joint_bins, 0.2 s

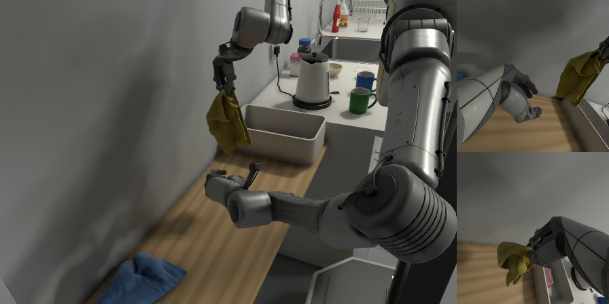R joints 118 17 -104 110 85 -82 148, 546 109 402, -1 0 -100, 84 -54 0, 0, tips 18 47 132, 25 64 136, 6 61 135, -11 56 131. L joints -4 77 -43 118 38 11 85, 466 299 232, 7 -90 -43, -100 -7 0, 30, tips 15 -27 134, 25 -74 135, 7 -74 135, -11 -74 131. Torso joints 927. Camera 139 1014 818, 35 -77 -54, -92 -38 -6

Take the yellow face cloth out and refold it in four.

127 124 130 118 141 121 138 0 128 128 128 128 128 128 128 128 128 128 128 128 111 115 153 137 129 107 123 73 128 128 128 128 128 128 128 128 128 128 128 128 128
